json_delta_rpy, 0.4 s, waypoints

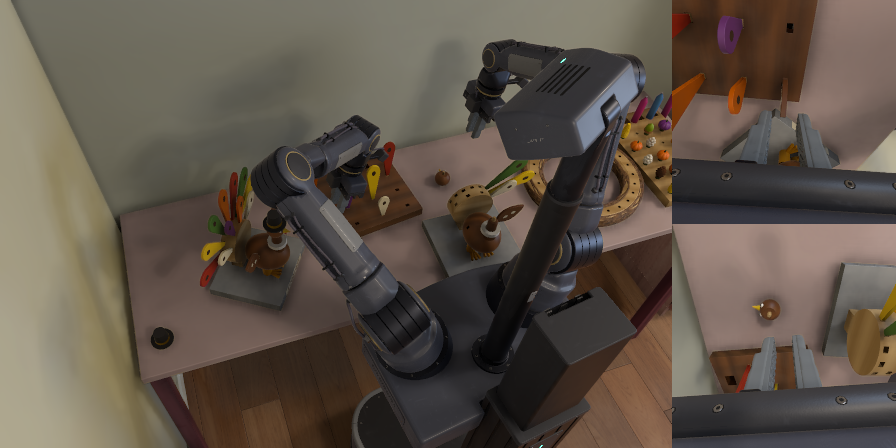R 481 -257 212, 1 14 -99, -100 1 -1, 16. L 465 134 135, 0 26 -97, -100 0 0, 24. Base. Camera -413 538 1318, 55 -25 -79, -42 -91 0

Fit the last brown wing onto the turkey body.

{"right": {"position": {"x": 0.2, "y": 0.0, "z": 0.0}}, "left": {"position": {"x": -0.7, "y": 3.0, "z": -6.7}, "rotation": {"roll": -0.1, "pitch": 0.0, "yaw": 0.1}}, "base": {"forward": -0.1, "left": -0.1, "turn_left": 0.0}}
